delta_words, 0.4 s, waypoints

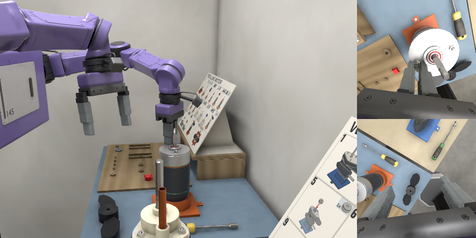R -163 200 686, 13 98 -12, -66 0 -75, 94. L -25 320 928, 0 100 0, -47 0 -88, 13. Base. Camera 535, 0 26 97, 100 0 0

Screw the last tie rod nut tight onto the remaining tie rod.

R right 0 L right 4 away 4 cw 35 close 4 B500500500
